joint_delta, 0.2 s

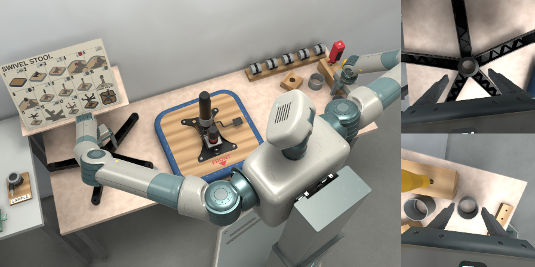R joints 75 92 -121 104 -104 45 -61, 315 -627 50, 0 0 -100, -98 19 0, 83. L joints 84 38 -120 59 104 -59 19, 712 417 91, 0 0 -100, 1 -100 0, 122. Torso joints 756. Base. Camera -286 512 1784, 42 -26 -87, -58 -82 -4

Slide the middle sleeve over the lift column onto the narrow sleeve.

R500498500500497503504500 L500500500499500500500500 B500500500
